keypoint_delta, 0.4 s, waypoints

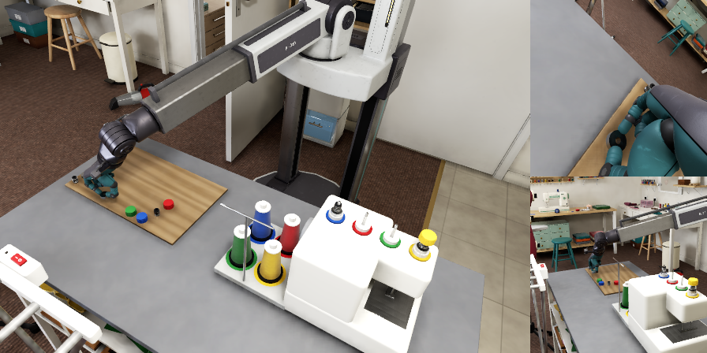R -410 767 773, 14 99 -7, -91 15 38, 3, tips 18 30 104, 19 63 105, 7 32 76, -8 29 69, -17 30 61. Base. Camera 798, 4 65 76, 100 -6 0

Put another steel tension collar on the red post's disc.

R523469488498501508505500501t499503498i500495498m500500497r499500497l501501499 B500500500
